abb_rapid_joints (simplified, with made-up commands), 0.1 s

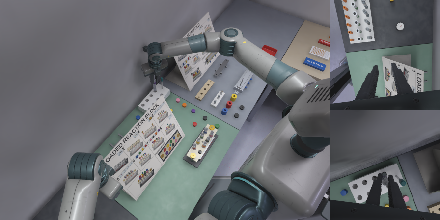R joints 85 18 -93 70 -102 80 -106, 763 -110 141, 16 -6 -98, -35 -94 0, 16. L joints 135 80 -120 129 -75 96 -30, 406 427 322, 0 -1 -100, 98 19 0, 36. Torso joints 810. Base. Camera 153 405 1095, 38 -37 -85, -71 -70 -1
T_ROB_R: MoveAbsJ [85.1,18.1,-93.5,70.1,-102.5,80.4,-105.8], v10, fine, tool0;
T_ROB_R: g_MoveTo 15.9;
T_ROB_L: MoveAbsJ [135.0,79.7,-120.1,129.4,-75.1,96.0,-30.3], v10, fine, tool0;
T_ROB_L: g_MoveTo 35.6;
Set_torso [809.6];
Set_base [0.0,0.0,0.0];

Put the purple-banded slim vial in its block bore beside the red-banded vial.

T_ROB_R: MoveAbsJ [89.8,20.7,-91.7,77.4,-99.5,85.6,-102.7], v300, fine, tool0;
T_ROB_R: g_MoveTo 0.0;
Set_base [0.1,0.0,0.0];
